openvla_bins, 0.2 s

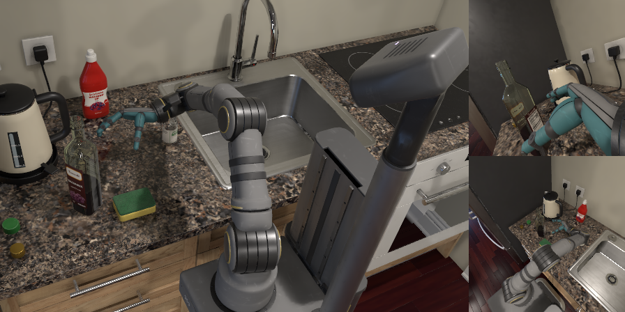R -284 -43 1308, -39 83 -40, -92 -38 10, 81, tips 13 -10 103, 18 89 104, 3 90 105. Camera 1056, 10 -72 -68

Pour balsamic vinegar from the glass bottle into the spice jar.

117 132 126 100 132 135 255 128 128 128 128 128 128 128 128 128
